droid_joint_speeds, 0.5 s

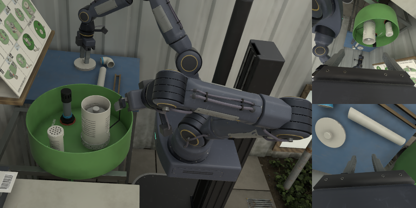R joints 4 36 -20 83 -4 53 -49, 525 -364 911, 7 5 -100, -52 85 0, 44. L joints -36 -33 -35 107 1 85 -68, 274 271 1182, 26 -63 -73, 93 38 0, 110. Torso joints 506. Base. Camera 307 965 1749, -9 -77 -63, -99 1 13

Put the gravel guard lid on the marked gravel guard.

[0.43, 0.40, -0.03, -0.69, 0.09, 0.27, -0.10, 0.60, 0.00, 0.00, 0.00, 0.00, 0.00, 0.00, 0.00, 0.00, 0.000, 0.000, 0.000, 0.000]
